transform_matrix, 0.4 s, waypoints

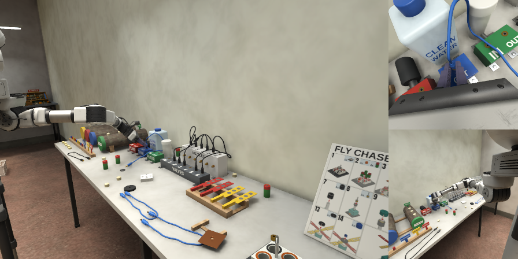R 891 33 68, 66 -27 -71, -40 -92 -2, 13. Base. Camera 195 -1397 504, 59 77 -22, 79 -62 -4
matrix: 0.643 -0.395 0.656 0.891 -0.290 -0.918 -0.269 0.033 0.708 -0.017 -0.706 0.068; gripper: 0.013
base: 0.000 0.000 0.000

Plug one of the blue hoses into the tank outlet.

matrix: 0.680 -0.388 0.622 0.890 -0.297 -0.921 -0.251 0.033 0.671 -0.014 -0.742 0.040; gripper: 0.000
